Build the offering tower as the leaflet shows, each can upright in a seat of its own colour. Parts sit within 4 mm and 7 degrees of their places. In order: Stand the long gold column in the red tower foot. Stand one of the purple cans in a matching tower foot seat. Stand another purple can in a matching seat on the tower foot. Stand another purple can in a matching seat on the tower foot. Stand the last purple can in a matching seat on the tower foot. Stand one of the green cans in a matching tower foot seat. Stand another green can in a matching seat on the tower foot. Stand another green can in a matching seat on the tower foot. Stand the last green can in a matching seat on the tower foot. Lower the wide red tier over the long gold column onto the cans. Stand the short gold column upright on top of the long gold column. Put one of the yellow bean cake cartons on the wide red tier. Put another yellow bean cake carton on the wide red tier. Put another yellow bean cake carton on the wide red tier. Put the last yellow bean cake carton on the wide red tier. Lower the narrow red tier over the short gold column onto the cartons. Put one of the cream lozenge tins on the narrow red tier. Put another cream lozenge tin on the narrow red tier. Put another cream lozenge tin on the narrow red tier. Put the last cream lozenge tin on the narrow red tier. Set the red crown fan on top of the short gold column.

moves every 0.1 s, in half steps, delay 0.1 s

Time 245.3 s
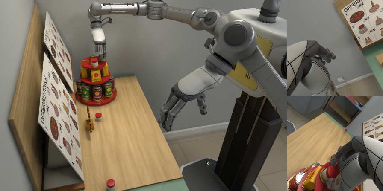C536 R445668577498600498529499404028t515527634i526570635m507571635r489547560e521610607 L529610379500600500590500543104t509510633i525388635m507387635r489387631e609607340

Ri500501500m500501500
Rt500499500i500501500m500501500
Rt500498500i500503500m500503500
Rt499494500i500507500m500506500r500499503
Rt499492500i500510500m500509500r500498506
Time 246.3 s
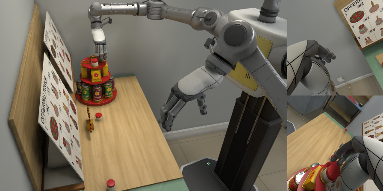C536 R445668577498600498529499404051t513518634i526584635m507585635r489543570e521610607 L529610379500600500590500543104t509510633i525388635m507387635r489387631e609607340

R504470496
R506454488498502500500
R507446474
R511450452500506500500
R517466426500508500500
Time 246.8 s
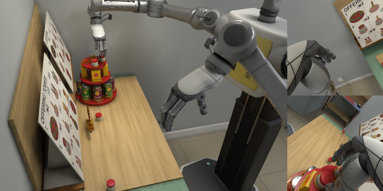C536 R445662575498600498528498404051t513517634i526584635m507585635r489544571e522607608 L529610379500600500590500543104t509510633i525388635m507387635r489387631e610607340

R520486408500510500500
R520504396500510500500
R520520392498512500500e488516488
R520530392498512500500e488518486
R522534394498512500500
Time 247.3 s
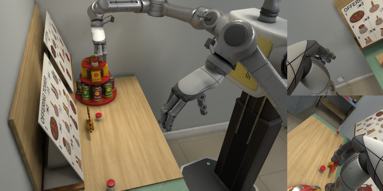C536 R449658551498600499519500402051t513517634i526584635m507585635r489544571e522606609 L529610379500600500590500543104t509510633i525388635m507387635r489387631e609607340

R522538394498510500500
R522540396498510500500
R522542396498510500500
R520540396498512502500
R520540394498512502500
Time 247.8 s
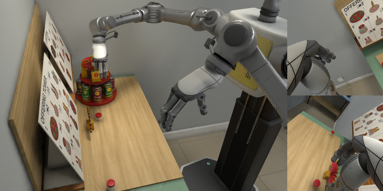C536 R454669524499600499509499400051t513517634i526584635m507585635r489544571e517615603 L529610379500600500590500543104t509510633i525388635m507387635r489387631e609607340

R522540394498510502500
R522540394498510502500
R520542396500512500500
R520542396500512500500
R520542396498510502500e475546430
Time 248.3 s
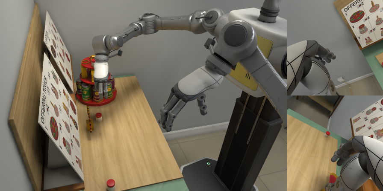C536 R458680496499600500499500400051t513517634i526584635m507585635r489544571e510626590 L529610379500600500590500543104t509510633i525388635m507387635r489387631e609607340

R522540396498510502500
R520540396498512502500
R520542396500512502500
R520542396500512502500
R520542396500510502500
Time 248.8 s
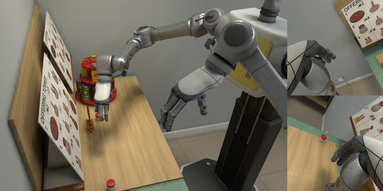C536 R463691469500600500489500401051t513517634i526584635m507585635r489544571e505638572 L529610378500600500590500543104t509510633i525388635m507387635r489387631e609607340

R522542396498510502500
R522540396498512502500
R520542398500512502500
R520542396500510502500
R520542398500510502500
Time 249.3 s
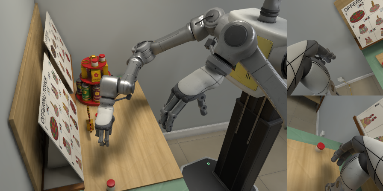C536 R467702442500600500479500402051t513517634i526584635m507585635r489544571e505650548 L529610378500600500590500543104t509510633i525388635m507387635r489387631e610607340

R520544398500512502500
R518544402498512502500
R518544408498510502500
R517540424500508502500
R513534440500506504500
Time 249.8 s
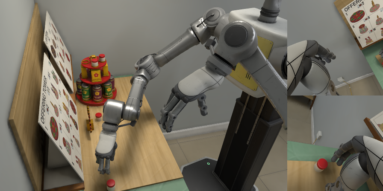C536 R471713416501600500470500405051t513517634i526585635m507585635r489544571e511656521 L529610378500600500590500543104t509510633i525388635m507387635r489387631e610607340

R509530464
R506526484498502502500
R502514498
hold
R502500502
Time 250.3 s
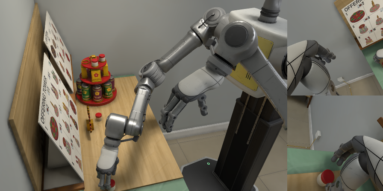C536 R473720406500600500467500406051t513517634i526585635m507585635r489544571e515658511 L529610378500600500590500543104t509510633i525388635m507387635r489387631e609607340

hold
R502500502
R502510504
R504522506t500502500i500499500m500499500
R504528508500502500500t501505500i500495500m500495500
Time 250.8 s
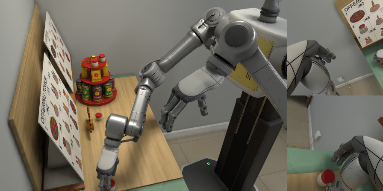C536 R473721406500600500467500406051t513517634i526585635m507585635r489544571e516659510 L529610378500600500590500543104t509510633i525388635m507387635r489387631e610607340

R502526506t501505500
R500516504t501505500i500496500m500495500
Rt501504500i500496500m500495500
R502498502t501504500i500496500m500495500
Rt501504500i500496500m500495500
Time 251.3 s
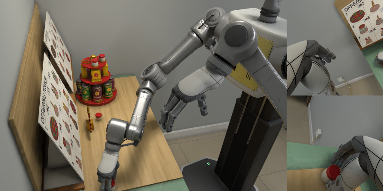C536 R473727407500600500466500406039t514523634i526579635m507578635r489544571e518660509 L529610378500600500590500543104t509510633i525388635m507387635r489387631e610607340

Rt501504500i500496500m500495500
Rt501505500i500496500m500495500
Rt500500499i500496500m501500500
Ri500496501
Ri500496501m500501500
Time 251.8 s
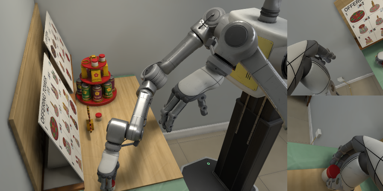C536 R473727407500600500466500406030t515527635i526573635m507573636r489544571e518661509 L529610378500600500590500543104t509510633i525388635m507387635r489387631e610607340

Rt500504499i499500499m499497499
Rt501512498i499498498m499494498r500500498
Rt501511498r500500497
Rt501511498i499496499r500500497
Rt501512498i499494499m500493498r500500497
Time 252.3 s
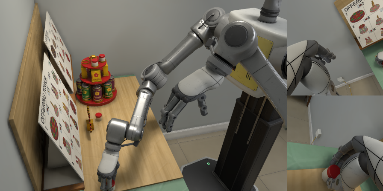C536 R473727407500600500466500406028t515528633i526572635m507573635r489544569e518661509 L529610378500600500590500543104t509510633i525388635m507387635r489387631e610607340

R500496504t501513498r500500497
R498496506t500512498r500500497
Rt500513497r500500497
Rt500513496m500492497r500501497
R502498504t500514496i499494498r500501497
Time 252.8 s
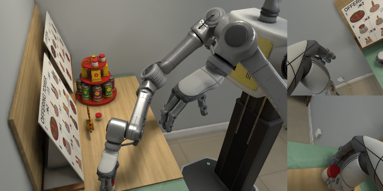C536 R473727407500600500466500406027t515529634i525571635m507573635r489544565e518660510 L529610378500600500590500543104t509510633i525388635m507387635r489387631e610607340

Rt500514496
R502494504t500514496i499493498r500501498
R500486508t500515496
R496476516t500515496m500491497r499501499
R491470534t500516496r499501499
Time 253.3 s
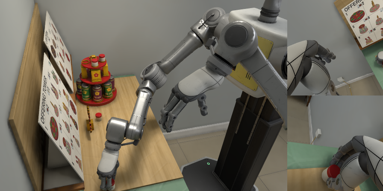C536 R473727407500600500466500406027t515529634i525571635m507573635r489545561e517660511 L529610378500600500590500543104t509510633i525388635m507387635r489387631e610607340

R487464550t500516496e475488548
R479458570t500518495i499492498m499490497
R476452584t500518495
R474450593t500518495
R472448597502502498500t500518495
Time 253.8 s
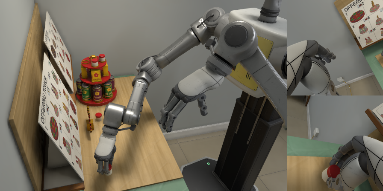C536 R468716422499600499466499406027t515529634i526571635m506573635r488546560e511658527 L529610378500600500590500543104t509510633i525388635m507387635r489387631e610607340

R470448599502502498500t500518495
R470446597t500518495
R470448597t500518495
R470448597t500518495m500490496
R470446597500502498500t499518495
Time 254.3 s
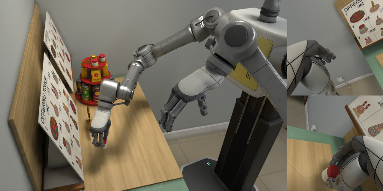C536 R461703446499600500465500406027t515529634i526571635m506572635r488546560e507652550 L529610378500600500590500543104t509510633i525388635m507387635r489387631e610607340

R472448597t499518495
R470448599t499518495e493450574
R470448597t499518495
R470446597502502498500t499518495
R470446597t499518495
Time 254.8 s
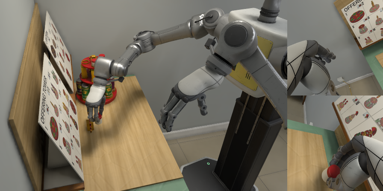C536 R453690471499600500464499407027t515529634i526571635m506572635r488546560e506641571 L529610378500600500590500543104t509510633i525388635m507387635r489387631e610607340

R472446597500502500500t499518495
R470446597t499518495
R472448597t499518495
R472446595t499518495
R470446595502502498500t499518495
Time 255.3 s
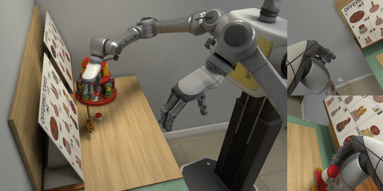C536 R445677496499600500463499407027t515529634i526571635m506572635r488546560e509628588 L529610379500600500590500543104t509510633i525388635m507387635r489387631e610607340

R470446595t498518495
R472448597t498518495
R472448595500502500500t498518495
R472446595t498518495
R472446595t498518495
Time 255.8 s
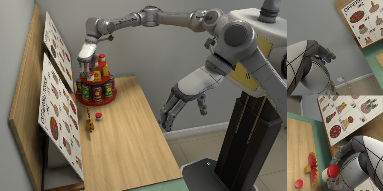C536 R437663522500600500462500408027t515529634i526571635m506572635r488546560e514616599 L529610379500600500590500543104t509510633i525388635m507387635r489387631e610607340

R472448595t498518495
R472452595t498518495e504470508
R472458597502502500500t498518495e500470504
R472464599t498518495
R472480599t498518495
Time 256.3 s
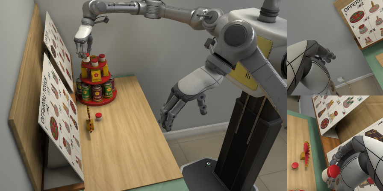C536 R429651547499600500461500408027t515529634i526571635m506572635r488546560e517607604 L529610379500600500590500543104t509510633i525388635m507387635r489387631e610607340

R474500591500502500500t498518495
R477526572t497518495
R485546554t497518495
R493556532t497518495
R498554516t497518495
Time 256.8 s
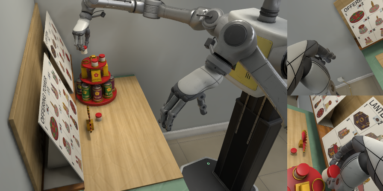C536 R422654568500600499460499408027t515529634i526570635m506572635r488546560e516608602 L529610379500600500590500543104t509510633i525388635m507387635r489387631e609607340

R502544506t497518495
R504530500t497518495
R504514498502500500500t497518495
Rt497518495
Rt497518495
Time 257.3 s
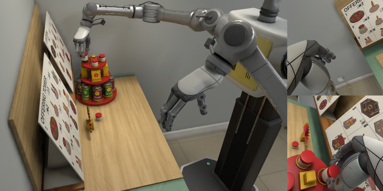C536 R421664571500600500460500408027t515529634i526570635m506572635r488546560e516613601 L529610379500600500590500543104t509510633i525388635m507387635r489387631e610607340

Rt497518495
R504496500t497518495
Rt497518495
R504496498t496518495
R506496496t496518495
Rt496518495
Rt496518495
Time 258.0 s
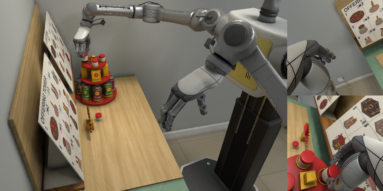C536 R422664570500600500460500408027t515529634i526570635m506572635r488546560e516613601 L529610379500600500590500543104t509510633i525388635m507387635r489387631e609607340

Rt496518495
Rt496518495
Rt496518495
R504500498500502502500t496518495
R504502498502502504500t496518495
R506502498502500504500t496518495
R506502498500500504500t496518495
R506502498500500504500t495518495
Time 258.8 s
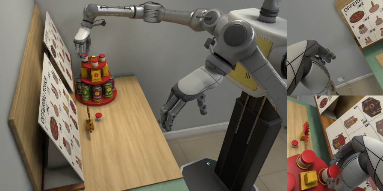C536 R422665570498600501460500408027t515529634i526570635m506572635r488546560e517613603 L529610379500600500590500543104t509510633i525388635m507387635r489387631e609607340

R504504498t495518495
R504506498t495518495
R504506498t495518495
R504506500t495518495
R504504500t495518495
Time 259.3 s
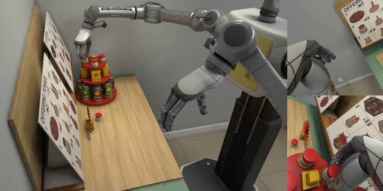C536 R422667570497600501460500408027t515529634i526570635m506572635r488546560e518614603 L529610379500600500590500543104t509510633i525388635m507387635r489387631e609607340

R504504498t495516495i500494498m500491497
Rt498507498i500497499m500496498
R504500500t500499500i499500500m499500500
Ri499501500m500501500
Ri500501500m500501500
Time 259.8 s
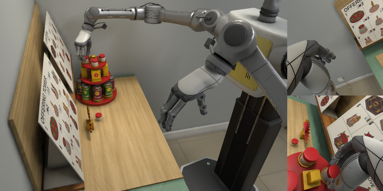C536 R422669570497600501460500408028t515527634i526571635m506573635r488546560e518615603 L529610379500600500590500543104t509510633i525388635m507387635r489387631e609607340

Rt500500499i500501500m500501500
Rt500499500i500502500m500502500
Rt499494500i500507500m500506500r500499502
Rt499491500i500510500m500509500r500499505
Rt499492500i500510500m500508500r501498508
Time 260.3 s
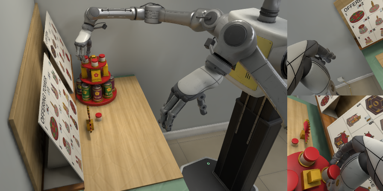C536 R422669570497600501460500408037t514524634i526576635m506578635r488546561e518615603 L529610379500600500590500543104t509510633i525388635m507387635r489387631e609607340

Rr501498507
Rr500499505
R504486498r500500503
R504472498r500500502e498484498
R506452498500502502500
